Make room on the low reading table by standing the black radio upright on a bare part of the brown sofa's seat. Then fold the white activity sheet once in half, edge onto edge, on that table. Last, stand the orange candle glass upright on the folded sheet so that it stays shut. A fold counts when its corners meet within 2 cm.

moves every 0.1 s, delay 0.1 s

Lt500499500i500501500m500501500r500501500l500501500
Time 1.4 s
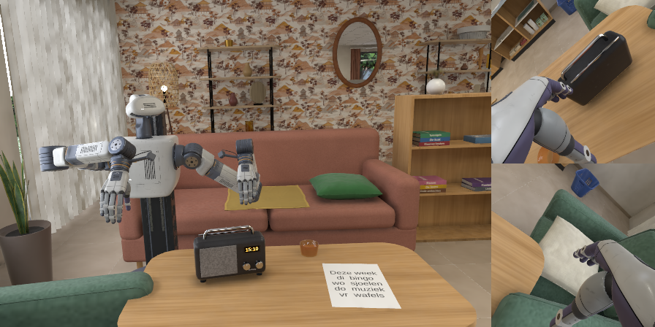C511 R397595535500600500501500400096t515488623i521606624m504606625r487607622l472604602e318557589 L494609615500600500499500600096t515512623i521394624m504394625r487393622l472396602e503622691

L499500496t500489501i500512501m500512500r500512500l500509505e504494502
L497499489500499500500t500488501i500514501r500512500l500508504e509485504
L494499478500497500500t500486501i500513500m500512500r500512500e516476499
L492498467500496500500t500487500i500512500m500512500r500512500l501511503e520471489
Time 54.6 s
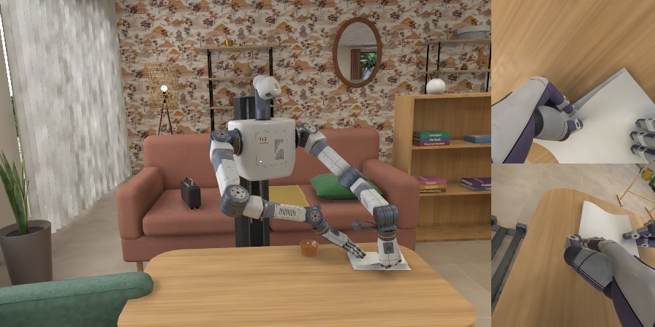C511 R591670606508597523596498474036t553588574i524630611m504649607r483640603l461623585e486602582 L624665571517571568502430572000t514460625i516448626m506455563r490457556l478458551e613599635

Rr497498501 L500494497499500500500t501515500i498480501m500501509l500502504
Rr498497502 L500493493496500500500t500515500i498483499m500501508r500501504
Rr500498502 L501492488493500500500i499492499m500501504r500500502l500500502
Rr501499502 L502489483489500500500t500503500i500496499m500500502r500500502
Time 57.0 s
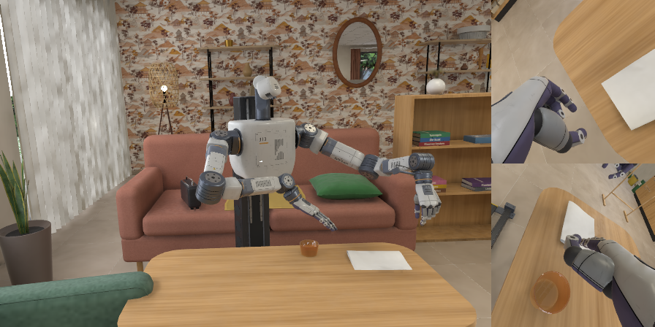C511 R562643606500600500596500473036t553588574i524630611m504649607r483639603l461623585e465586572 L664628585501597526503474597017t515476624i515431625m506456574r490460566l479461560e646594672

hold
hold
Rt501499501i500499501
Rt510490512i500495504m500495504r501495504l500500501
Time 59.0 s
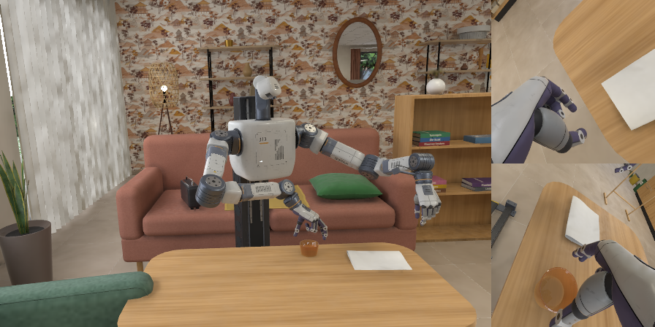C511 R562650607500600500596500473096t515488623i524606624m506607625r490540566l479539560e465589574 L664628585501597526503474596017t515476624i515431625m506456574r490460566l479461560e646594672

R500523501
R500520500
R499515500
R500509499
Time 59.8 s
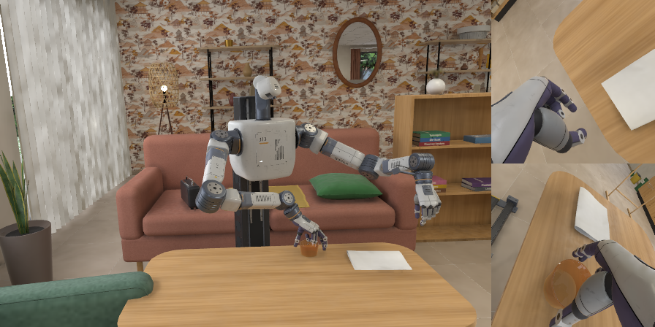C511 R562661607500600500596500473096t515488623i524606624m506607625r490540566l479539560e465595576 L664628585501597526503474596017t515476624i515431625m506456574r490460566l479461560e646594672

hold
Rt500504501i500493501m500496500
Rt500506500i500495500m500495500
Ri500495500
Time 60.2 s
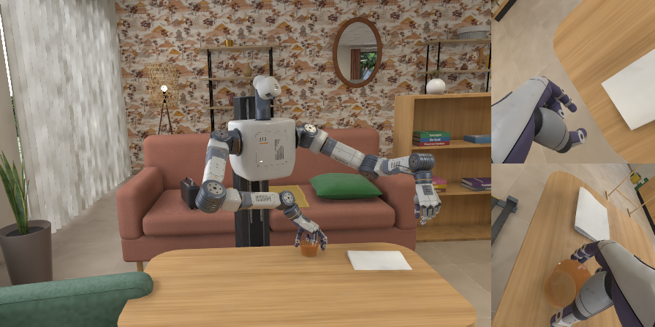C511 R562660607500600500596500473092t515493624i523597626m506602625r490540566l479539560e465595576 L664628585501597526503474596017t515476624i515431625m506456574r490460566l479461560e646594672

Rt500505500i500496500m500495500
Rt500505500i500496500m500495500
Rt500506500i500496500m500495500
Rt500505500i500496500m500495500
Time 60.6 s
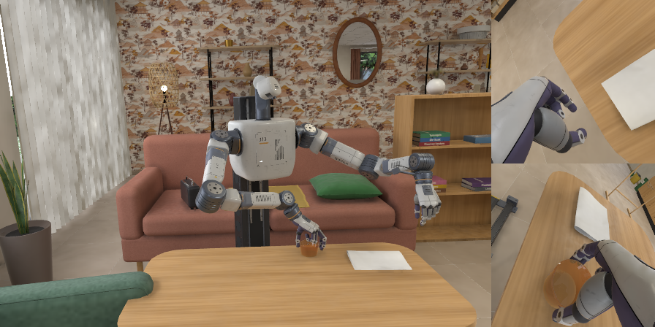C511 R562660607500600500596500473078t515500624i523591626m506595625r490540566l479539560e465595576 L664628585501597526503474596017t515476624i515431625m506456574r490460566l479461560e646594672

Rt499500500i500496500m500495500
Ri500496500m500495500
Ri500501500m500495500
Rm500495500
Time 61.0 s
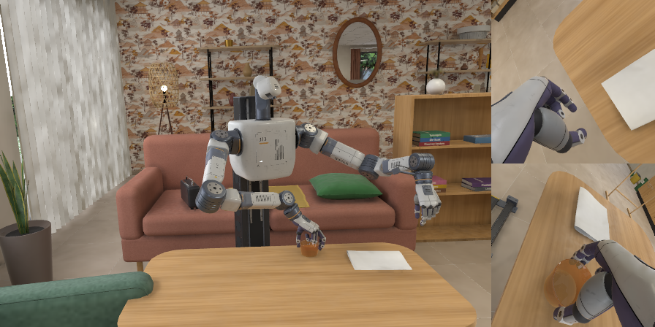C511 R562660607500600500596500473072t515501624i523587625m506589625r490540566l479539560e465595576 L664628585501597526503474596017t515476624i515431625m506456574r490460566l479461560e646594672

Rt500501500i501500500m500500499
Rt501508501i500496500m500498500r500500499
Rt501515501i500492500m500495500r500500497l501500497
Rt501519500i499491500m500491499
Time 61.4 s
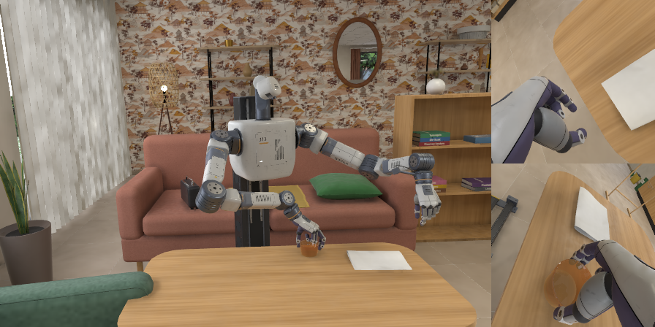C511 R562660607500600500596500473070t515503625i524587626m506588625r490540565l479539559e465595576 L664628585501597526503474596017t515476624i515431625m506456574r490460566l479461560e646594672

Rr500500497
Ri499491500m500490499r500500497l501500497
Rt500516500
R500498500r500500497
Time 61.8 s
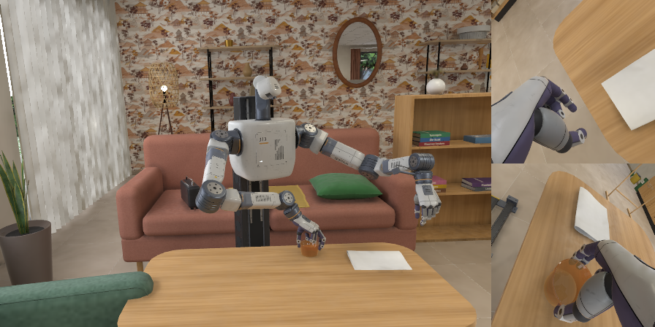C511 R562660607500600500596500473068t515504625i524586626m506587625r490540561l479539555e465595576 L664628585501597526503474596017t515476624i515431625m506456574r490460566l479461560e646594672

R500491500r500500497l500500498
R502481500
R506470498
R514464495r500501498l500501499
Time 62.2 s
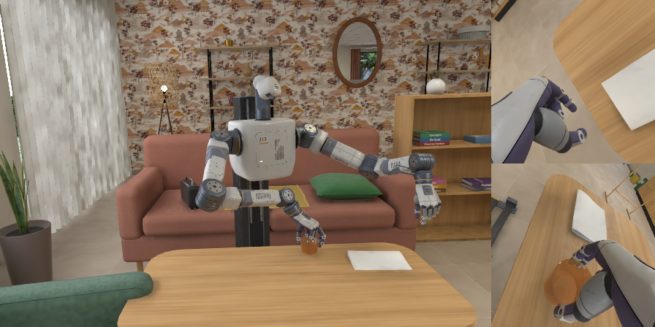C511 R562656607500600500596500473068t515504625i524586626m506587626r490540558l479539553e465594576 L664628585501597526503474596017t515476624i515431625m506456574r490460566l479461560e646594672

R528465489
R542472484
R553484481t500517500r499501499l500501499
R557493479
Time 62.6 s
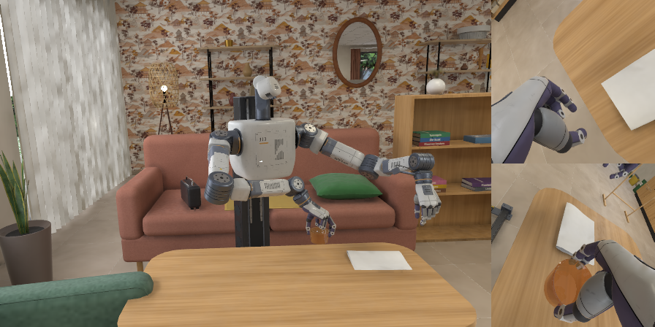C511 R574644602500600500596500473068t515504625i524586626m506587626r491541557l479540552e473586572 L664628585501597526503474596017t515476624i515431625m506456574r490460566l479461560e646594672

R557498478e546497508
R558499478r500502499l500501499e546498511
R558500478e548498514
R559501478
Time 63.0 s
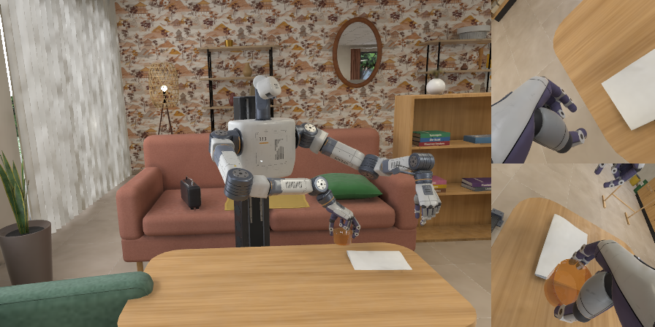C511 R595643593499600501596501473068t515504625i524586626m506587626r490542556l478542551e491584574 L664628585501597526503474596017t515476624i515431625m506456574r490460566l479461560e646593672

R558502478
R554506479
R545514483
R535522486
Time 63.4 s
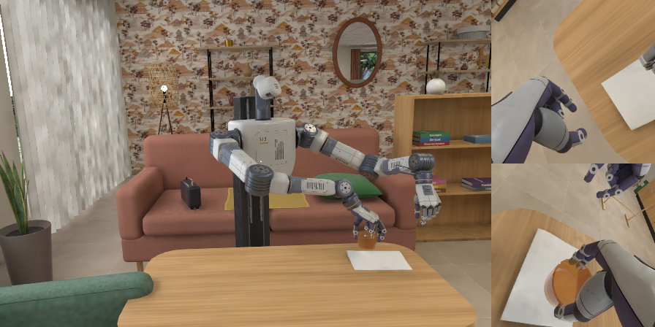C511 R617645585500600501596501473068t515504625i524586626m506587626r490543556l478542551e510582581 L664628585501597526503474596017t515476624i515431625m506456574r490460566l479461560e646593672

R523529491
R512531494
R505527498
R501521499
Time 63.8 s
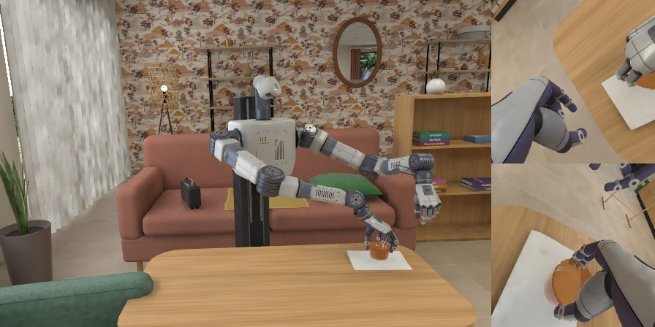C511 R625655581500600501596500473068t515504625i524586626m506587626r490543556l478542551e521586590 L664628585501597526503474596017t515476624i515431625m506456574r490460566l479461560e646593672

R500516500
R500512500
hold
hold
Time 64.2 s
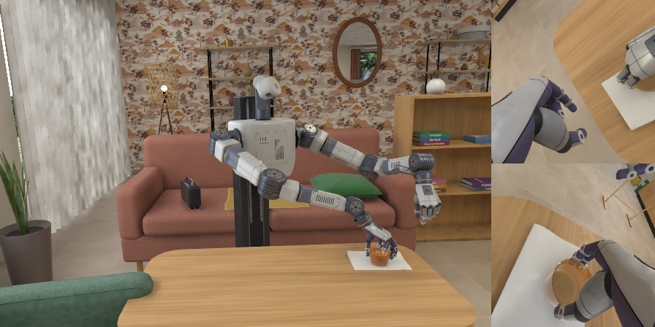C511 R625660581500600500596500473068t515504625i524586626m506587626r490543556l478542551e522590593 L664628585501597526503474596017t515476624i515431625m506456574r490460566l479461560e646593672

R499502500
hold
Rt500514500i500493500m500492499
Rt500506500i500497500m500496500
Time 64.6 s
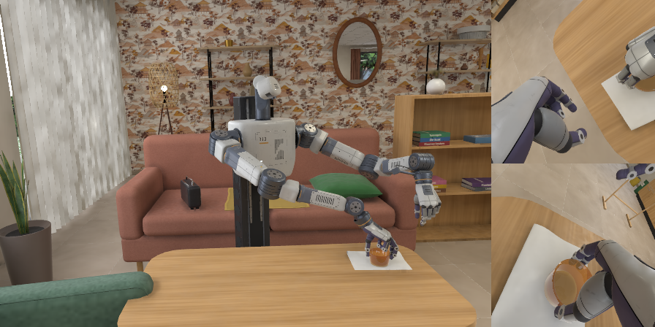C511 R625660581500600500596500473068t514504625i524586626m506587626r490543556l478542551e522590593 L664628585501597526503474596017t515476624i515431625m506456574r490460566l479461560e646593672

Rt500499500i500501500m500501500
R499501500t500497500i500503500m500503500
R499500500t500496500i500505500m500505500
Rt500487499i500515500m500516500r500498504l500499503
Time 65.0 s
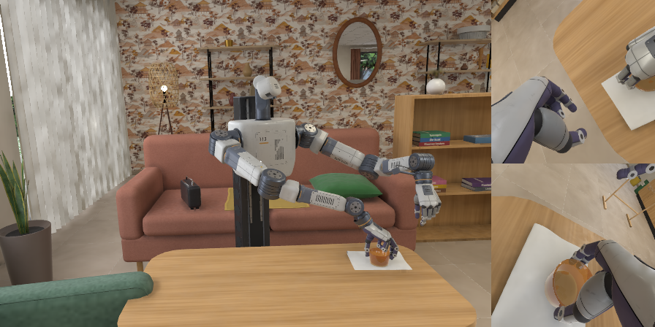C511 R625661581500600500596500473073t514501625i524588626m506590626r490543556l478542551e522590593 L664628585501597526503474596017t515476624i515431625m506456574r490460566l479461560e646593672

R500497500t501487499i500514500m500516500
R500492500r500498507l501498506
R500484500i500504498l500499503
R500476500r500500504l500500503
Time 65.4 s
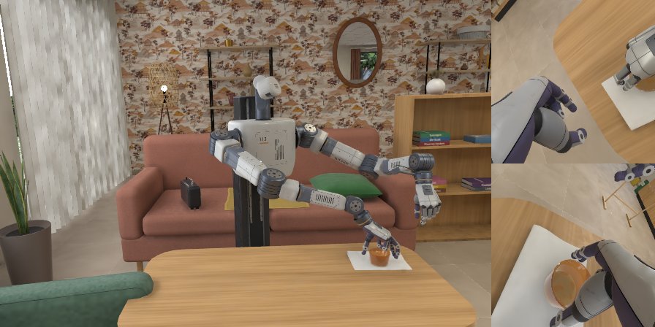C511 R625659581500600500596500473096t515489623i524601626m507606626r490541562l478540556e522589593 L664628585501597526503474596017t515476624i515431625m506456574r490460566l479461560e646593672

R501470500r500500502l500500502
R499461500r500500502
R497452500r500500502
R488447503l501500501e484476479
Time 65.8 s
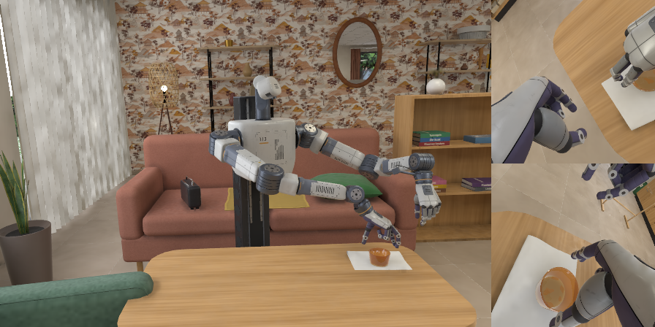C511 R625646581500600500596500473096t515488623i524601626m507606626r490540565l478540558e520584589 L664628585501597526503474596017t515476624i515431625m506456574r490460566l479461560e646593672

R478449506e476478476
R464457510
R454467512l500499501
R450476513
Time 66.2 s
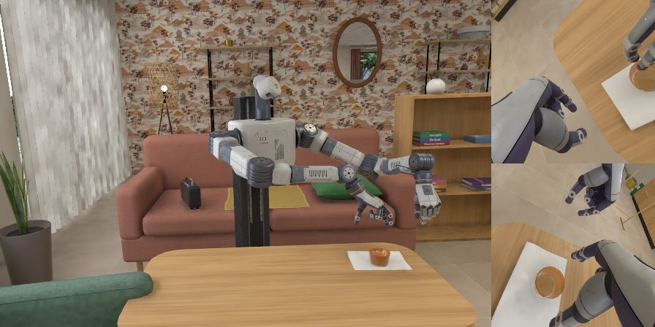C511 R615628584501600500596499473096t515488623i524601626m507606626r490541566l479540559e512575580 L664628585501597526503474596017t515476624i515431625m506456574r490460566l479461560e646593672

R451481513
R460487511
R470492508
R483496505
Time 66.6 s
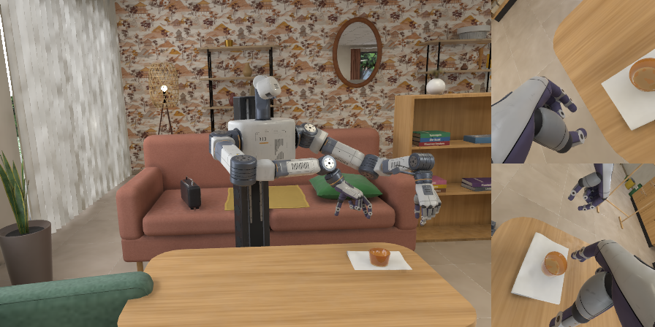C511 R599621589501600500596499473096t515488623i524601626m507606626r490541566l478539560e496571572 L664628585501597526503474596017t515476624i515431625m506456574r490460566l479461560e646593672

hold
hold
hold
hold
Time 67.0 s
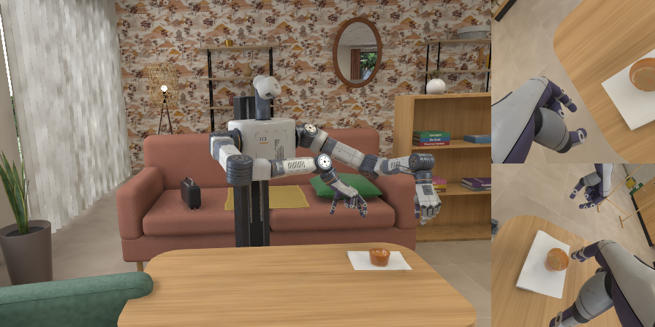C511 R596620590500600500596500473096t515488623i524601626m507606626r490541566l478539560e492570571 L664628585501597526503474596017t515476624i515431625m506456574r490460566l479461560e646593672

hold
hold
hold
hold
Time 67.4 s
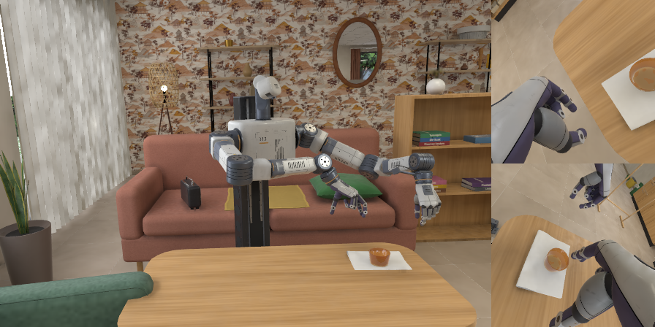C511 R596620590500600500596500473096t515488623i524601626m507606626r490541566l478539560e492570571 L664628585501597526503474596017t515476624i515431625m506456574r490460566l479461560e646593672

hold
hold
hold
hold
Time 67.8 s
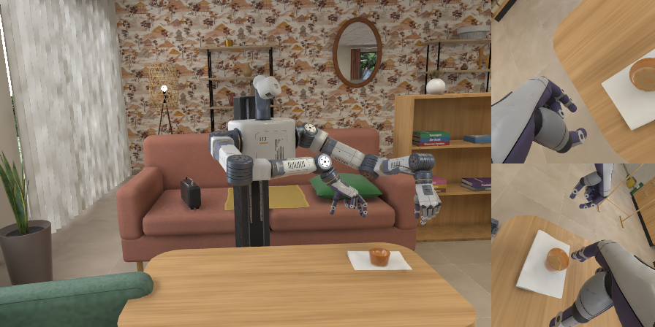C511 R596620590500600500596500473096t515488623i524601626m507606626r490541566l478539560e492570571 L664628585501597526503474596017t515476624i515431625m506456574r490460566l479461560e646593672

hold
hold
hold
hold
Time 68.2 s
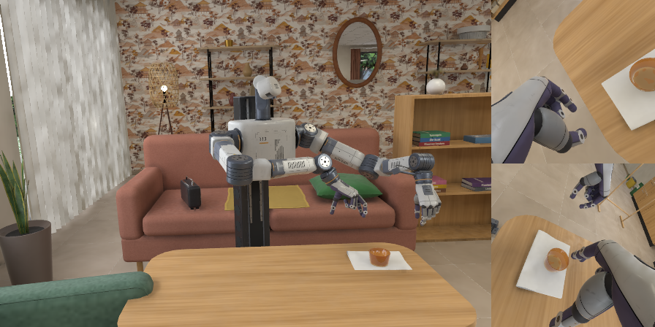C511 R596620590500600500596500473096t515488623i524601626m507606626r490541566l478539560e492570571 L664628585501597526503474596017t515476624i515431625m506456574r490460566l479461560e646593672

hold
hold
hold
hold
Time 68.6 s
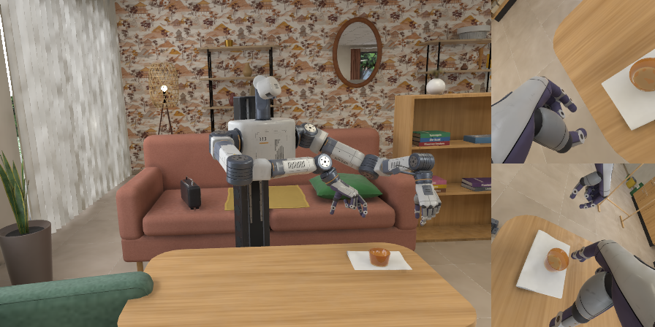C511 R596620590500600500596500473096t515488623i524601626m507606626r490541566l478539560e492570571 L664628585501597526503474596017t515476624i515431625m506456574r490460566l479461560e646593672

hold
hold
hold
hold
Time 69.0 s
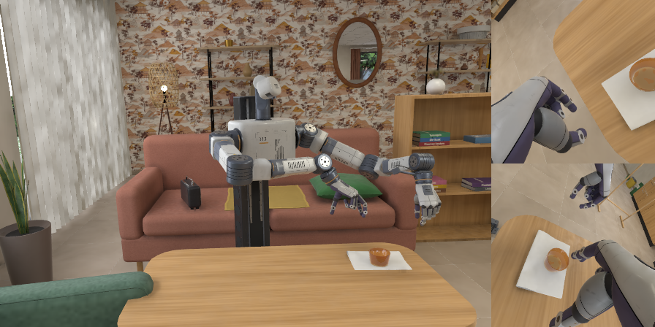C511 R596620590500600500596500473096t515488623i524601626m507606626r490541566l478539560e492570571 L664628585501597526503474596017t515476624i515431625m506456574r490460566l479461560e646593672

hold
hold
hold
hold
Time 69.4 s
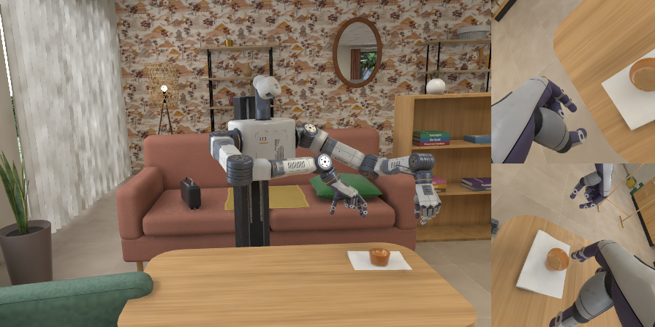C511 R596620590500600500596500473096t515488623i524602626m507606626r490541566l478539560e492570571 L664628585501597526503474596017t515476624i515431625m506456574r490460566l479461560e646593672

hold
hold
hold
hold
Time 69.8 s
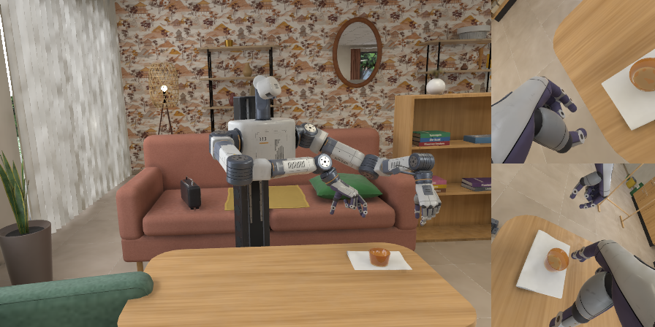C511 R596620590500600500596500473096t515488623i524602626m507606626r490541566l478539560e492570571 L664628585501597526503474596017t515476624i515431625m506456574r490460566l479461560e646593672

hold
hold
hold
hold
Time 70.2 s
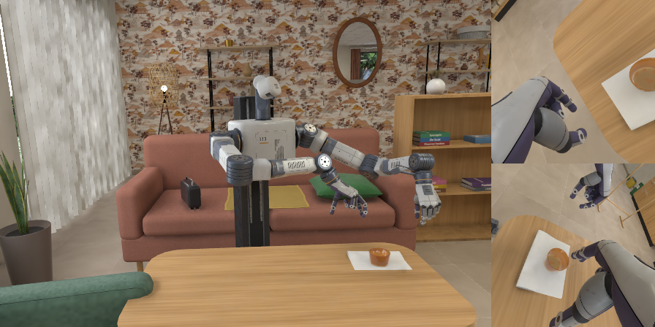C511 R596620590500600500596500473096t515488623i524602626m507606626r490541566l478539560e492570571 L664628585501597526503474596017t515476624i515431625m506456574r490460566l479461560e646593672

hold
hold
hold
hold
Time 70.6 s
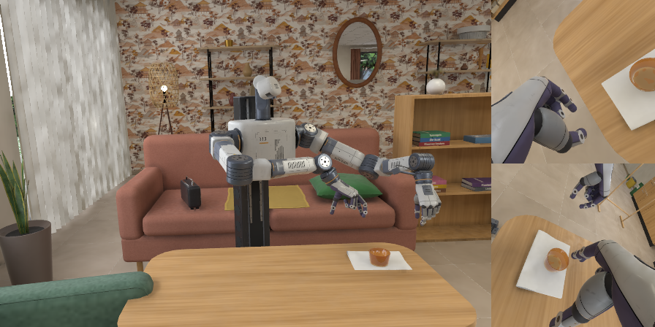C511 R596620590500600500596500473096t515488623i524602626m507606626r490541566l478539560e492570571 L664628585501597526503474596017t515476624i515431625m506456574r490460566l479461560e646593672

hold
hold
hold
hold
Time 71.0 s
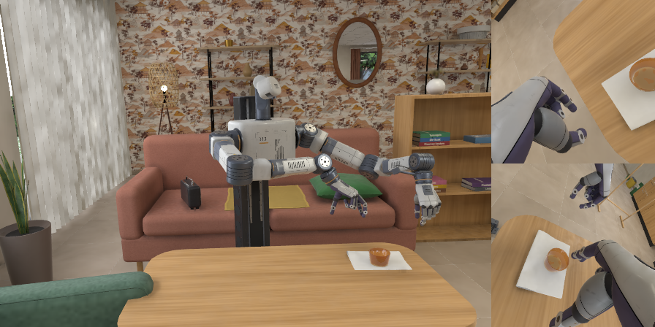C511 R596620590500600500596500473096t515488623i524602626m507606626r490541566l478539560e492570571 L664628585501597526503474596017t515476624i515431625m506456574r490460566l479461560e646593672

hold
hold
hold
hold
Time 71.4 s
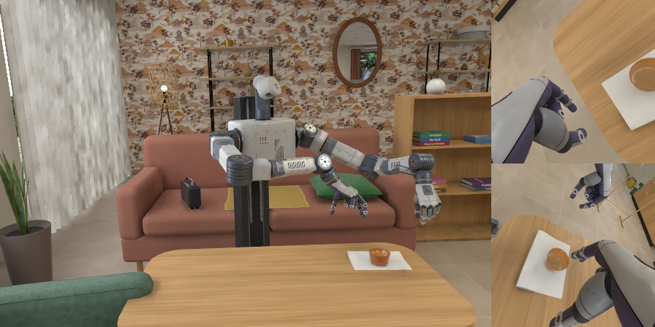C511 R596620590500600500596500473096t515488623i524602626m507606626r490541566l478539560e492570571 L664628585501597526503474596017t515476624i515431625m506456574r490460566l479461560e646593672

hold
hold
hold
hold
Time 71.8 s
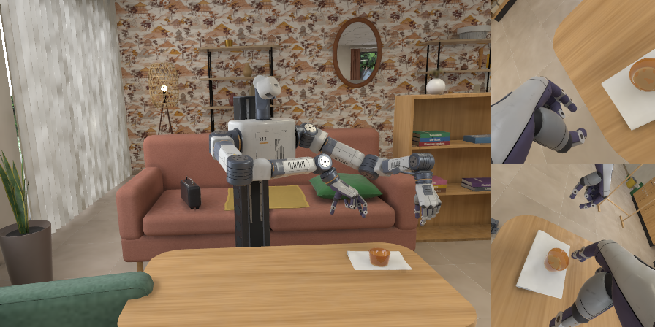C511 R596620590500600500596500473096t515488623i524602626m507606626r490541566l478539560e492570571 L664628585501597526503474596017t515476624i515431625m506456574r490460566l479461560e646593672

done
